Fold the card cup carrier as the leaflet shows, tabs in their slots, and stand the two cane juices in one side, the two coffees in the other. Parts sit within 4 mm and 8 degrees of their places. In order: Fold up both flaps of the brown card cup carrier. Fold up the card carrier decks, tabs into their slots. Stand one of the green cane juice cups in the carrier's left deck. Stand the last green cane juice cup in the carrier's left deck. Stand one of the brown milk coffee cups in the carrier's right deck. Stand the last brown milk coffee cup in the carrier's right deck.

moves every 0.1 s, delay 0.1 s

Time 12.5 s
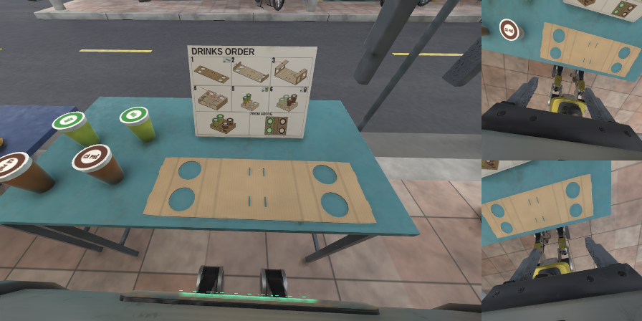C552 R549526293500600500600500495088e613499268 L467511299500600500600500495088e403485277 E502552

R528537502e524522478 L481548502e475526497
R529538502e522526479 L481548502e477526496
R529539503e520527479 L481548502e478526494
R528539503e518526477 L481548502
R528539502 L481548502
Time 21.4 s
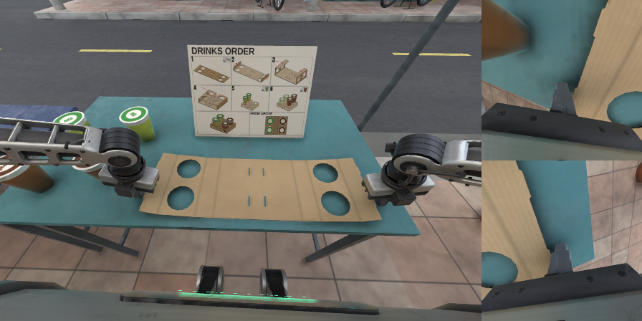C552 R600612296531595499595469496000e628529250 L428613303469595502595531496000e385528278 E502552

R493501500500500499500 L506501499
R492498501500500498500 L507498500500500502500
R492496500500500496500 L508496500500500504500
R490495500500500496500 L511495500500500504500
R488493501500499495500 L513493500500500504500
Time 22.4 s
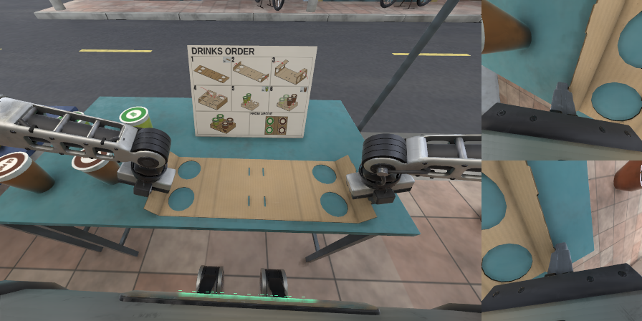C552 R591608296547588498588453496000e622528265 L436608303453588502588547496000e398527291 E502552

R486500500 L514500499500500502500
R486502500500500499500 L514502499500500501500
R486504500 L514504499
R487506500 L513506499
R488507500 L512507500
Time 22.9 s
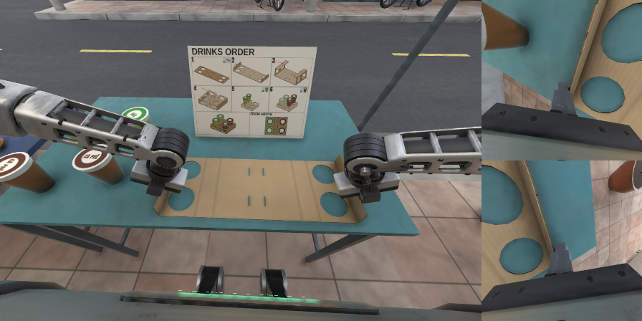C552 R585607296550587498587450496000e618529272 L442607303450587502586550496000e405528297 E502552

R488505500 L512505500
R488504500500500502500 L512505500500500498500
R488503501500500504500 L513504500500500496500
R487504501500500508500 L513504500500500493500
R486505501500500510500 L514505500499500490500
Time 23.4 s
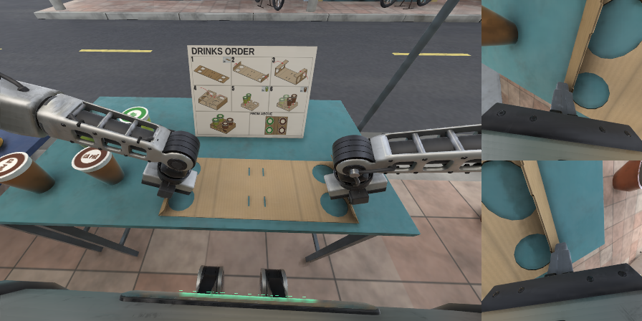C552 R580609297547588498588453496000e615530275 L447609302453588502588547496000e408530299 E502552

R488507501500500510500 L512507500499500489500
R490509501500500509500 L510509500500500490500
R493509500501500508500 L507509499500500492500
R495508500501499506500 L505508500500500494500
R497506500500499504500 L503506499
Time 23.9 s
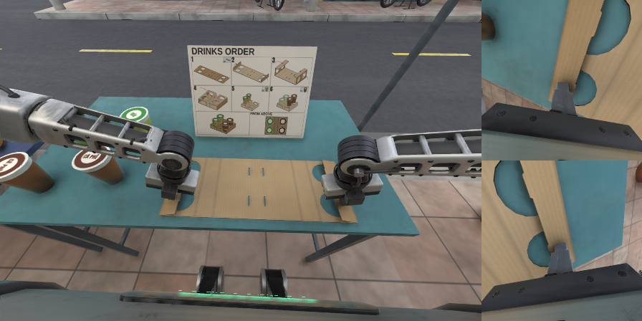C552 R575613297533594499594467495000e618532272 L452613302467594502594533496000e404532296 E502552

L502504500500500498500
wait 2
R499503500
L502503501
hold
R499502501 L502502501
R500500500500500502500 L501499501500501498500
R502496500500500503500 L499495501500501496500
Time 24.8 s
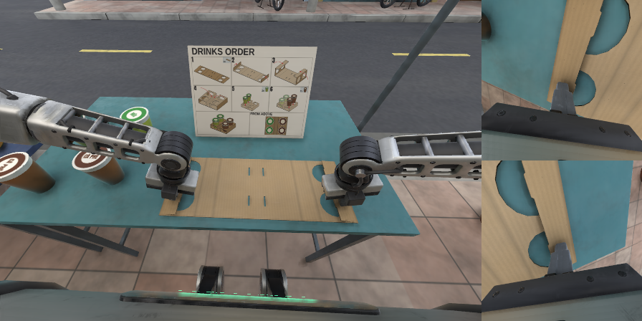C552 R575613297532595499595468496000e618532271 L452613302468595501595532496000e403532296 E502552

R504490500500500505500 L496490501500500495500
R507487500500501506500 L493487501500500494500
R510488500500500507500 L491488501499500493500
R512490500501500509500 L489490501499500491500
R513493500501500511500 L487493500500500489500
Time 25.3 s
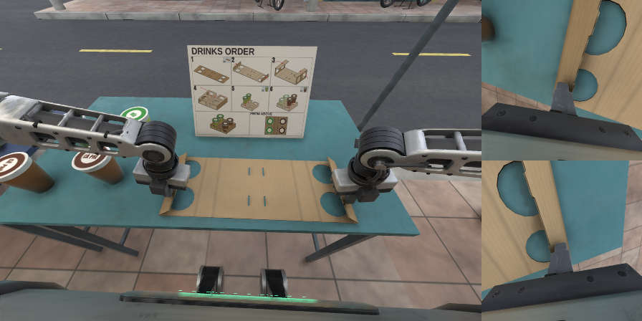C552 R578608297523597499597477496000e623529263 L449608303477597501597523495000e396529290 E502552

R513496500500500511500 L486496500500500489500
R515498500500500509500 L485498500500500491500
R517499500500500507540 L484499501500500493540
R517500499500500505540 L483501501500500495540
R517502499500500504540 L482503501499500496534
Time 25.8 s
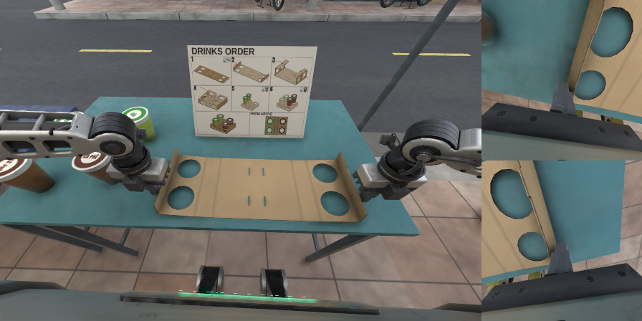C552 R585606296505600500600495496003e629529246 L442606303494600501600506495010e383528274 E502552

R517506499500500503500 L482507501499500496500
R517510499500500502500 L483510501
R511513499 L489513500e497500495
R504514500 L496514500
R500512501 L500511500
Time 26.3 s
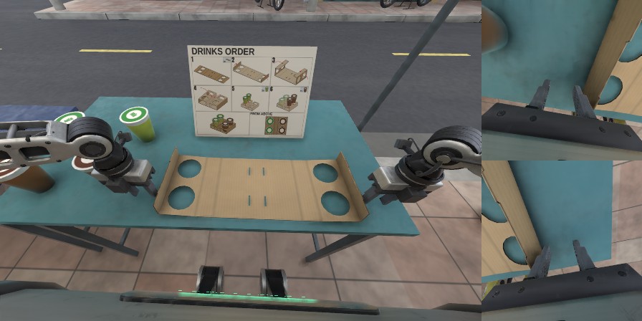C552 R594610296500600500600500496043e630530240 L433610303500600500600500495044e378529266 E502552

R499509500 L501509500
R499505500 L501505500
R500502500
hold
L500500500
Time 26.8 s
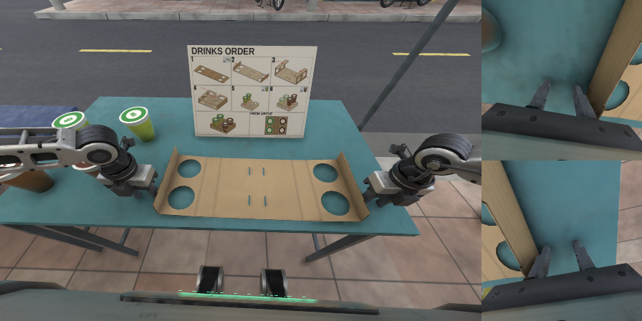C552 R593613296500600500600500496043e630530241 L434613303500600500600500495044e379530267 E502552

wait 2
R495502501 L505502500
R490504501 L510504500
R490501500 L512502500
R492496500 L510498500
R493487500 L508489499
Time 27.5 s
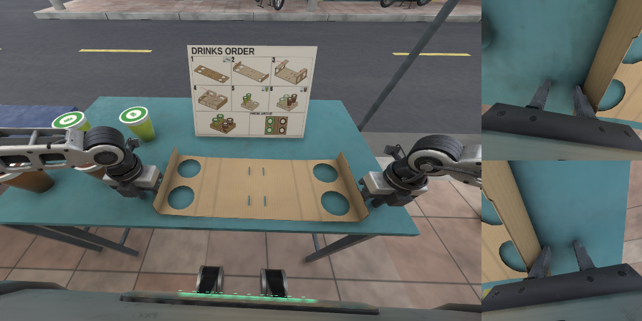C552 R591614296500600500600500495043e630531243 L437614303499600500600501495044e380530269 E502552

R493481500 L507481500
R491478500 L508478500500500499500
R490478500 L510478500
R488479501 L511479499
R487480501e500494504 L512479499
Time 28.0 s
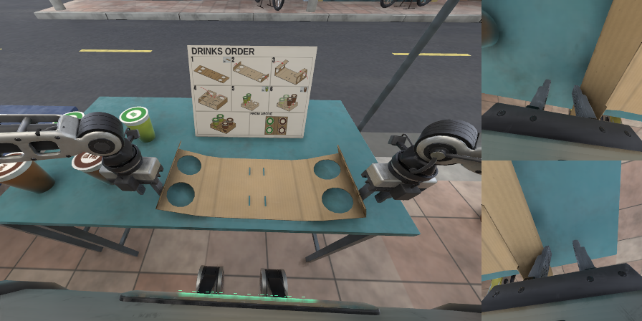C552 R588605296501600500600499495043e630529242 L440605303499600500600501495043e380528270 E502552

R486481501e499493505 L513480499e503494504
R485482500500500501500e499494506 L515481500e506492509
R484482500 L516482500e507491511
R483483501 L518482499
R482484501 L518484499
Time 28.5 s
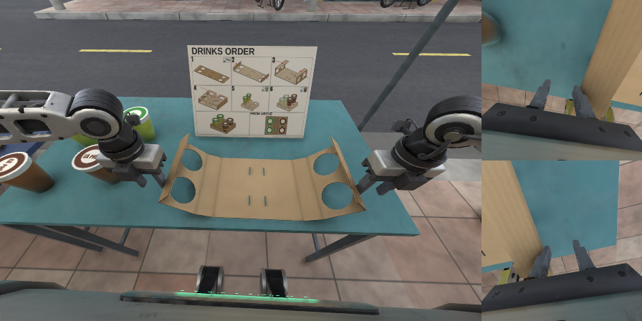C552 R580593297501600500600499495043e629526246 L447594303499600500600501495043e383523275 E502552

R481486501 L518485499
R480487501 L520486499
R479489501 L521489499
R479497500 L520497500
R480506500 L519505500
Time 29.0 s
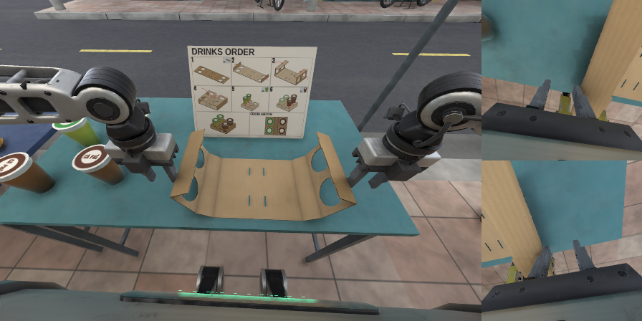C552 R571586297500600500600500495043e627523254 L457587302499600500600501495043e390520283 E502552

R483511501 L517510500
R487511501 L513510499
R493507500 L508507499
R497503500
L501501500
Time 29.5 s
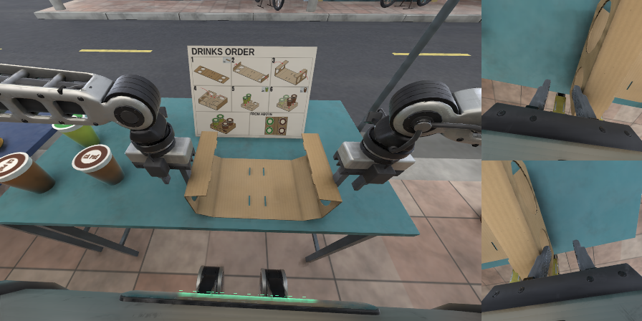C552 R564590297500600500600500495043e624524260 L464590302500600500600500495044e394522288 E502552

R499501500
hold
hold
R496500500 L504501501
R493499501 L508501501e508497507
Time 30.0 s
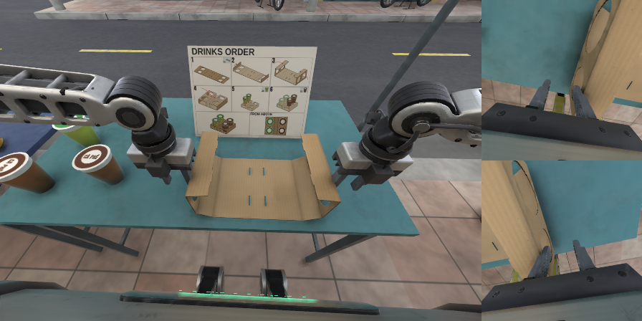C552 R564590298500600500600500495043e624524260 L464590302500600500600500495044e394522288 E502552

R490499501 L510500501e509496508
R490499501 L510500500e510497508
R489500501 L511500500
R489501501 L511500500
R489502501 L511500500
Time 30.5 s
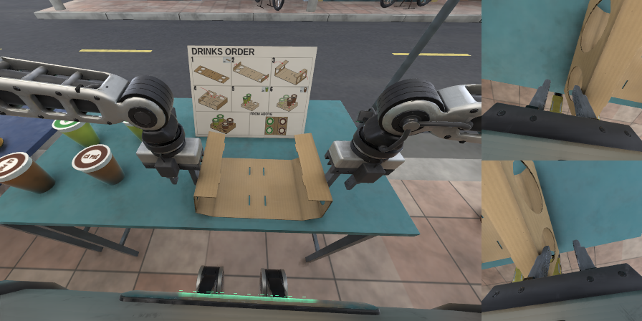C552 R559590298500600500600500495043e621523266 L469590302500600500600500495044e400520293 E502552

R489502500e494496510 L511501500
R486503501 L514503500
R482505501 L517505499
R481507501 L519507499
R481509501 L520508499
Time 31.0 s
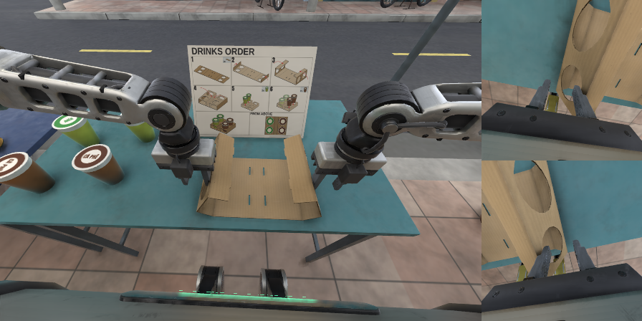C552 R551592298500600500600500495043e616523274 L476592302499600500600500495044e407521298 E502552

R481509501 L520509499
R481510501 L519510500
R481511500 L518511500
R482512500 L518512499
R483513500500500499500 L517513499500500501500
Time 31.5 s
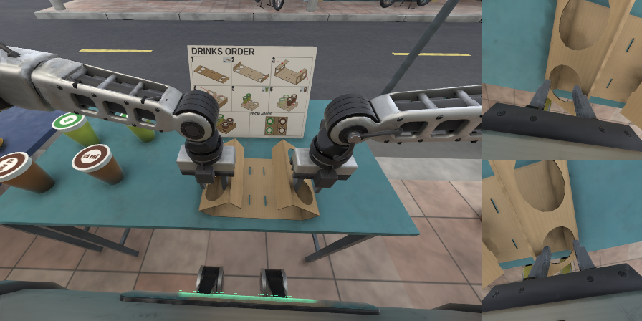C552 R541597299500600500600500495043e608525283 L487597301500600500600500495044e418525303 E502552

R484513501 L515514499500500502500e521505508
R487512501500500498500e483504514 L512513500501500502500
R491510500500500498500e485502511 L510510500
R494507500 L506506500500500501500
hold
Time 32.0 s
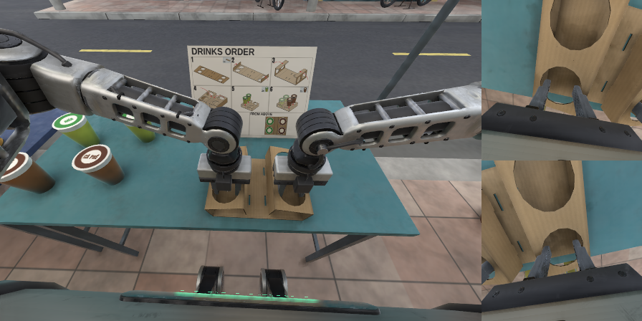C552 R534603299503600500600497495043e601528289 L493603301497600501600503495044e427527306 E502552

L501500500
hold
hold
R499501500500500499500 L501501500
R498501501500501499500 L502501500500501501500
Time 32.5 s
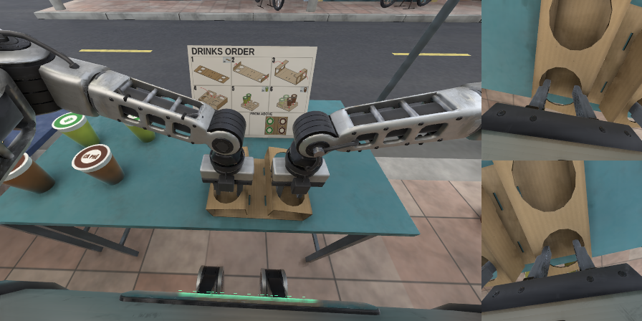C552 R534604299503600500600497495043e601528289 L494603301496600500600504495044e427527306 E502552

R497503501 L503501500
R496504500500501500508 L504501500500501500507
R498503500
R500501500 L500500500
R502501500
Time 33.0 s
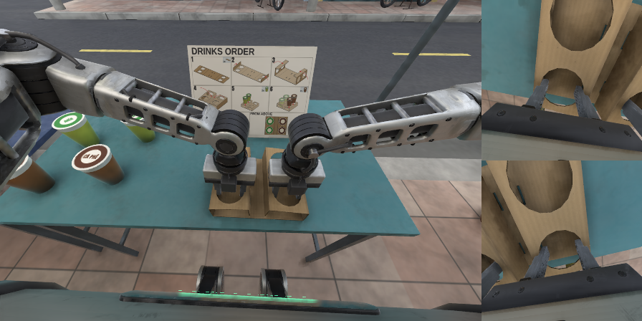C552 R533605299504600500600496494051e599529290 L495604301496600500600504494051e428527307 E502552

R501501500
L500501500
R500501500
hold
hold
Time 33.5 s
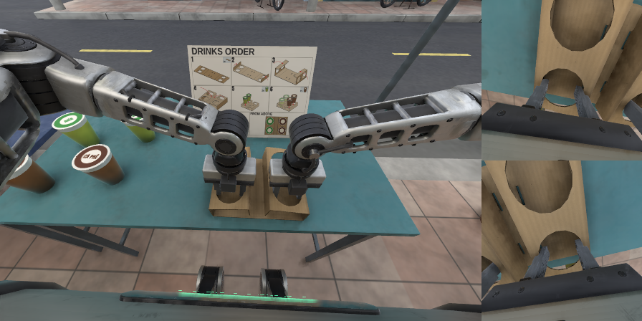C552 R533605299504600500600496494051e599529290 L495604301496600500600504494051e428527307 E502552

R500504500 L501502500
R500508500 L502504499
R500508500 L502505499
R500506500 L501505500
R500504500 L500505500
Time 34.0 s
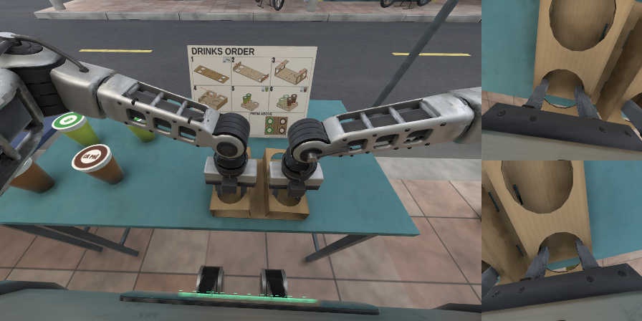C552 R533607299504600500600496494051e599530290 L495605301496600500600504494051e429528307 E502552

R500504500 L500505500
R500504500 L500505500
R499504500 L500504500
R500504500 L500504500
R500506500 L500505500
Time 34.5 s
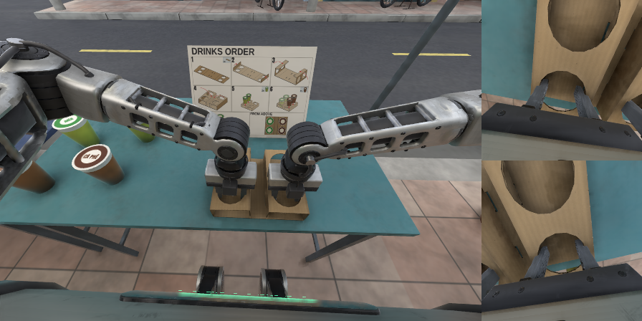C552 R533609299504600500600496494051e598531291 L495608301496600500600504494051e429530307 E502552

L500505500
L501504500
L501504500
L500506500
hold
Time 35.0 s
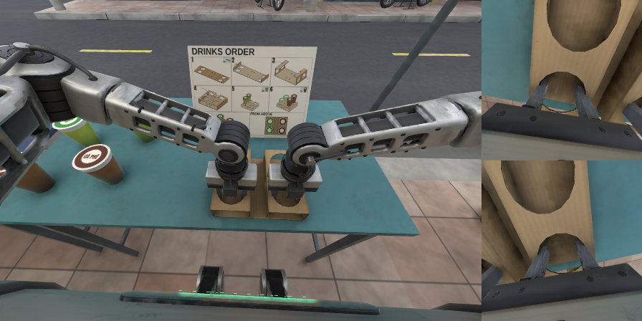C552 R533610299503600500600497494051e599532291 L496609301497600500600504494050e430531307 E502552

hold
R501503500500499498489 L500503500500499502490
R501501500 L500502500
R501498500 L499498501500500501500
R501492500 L498492501
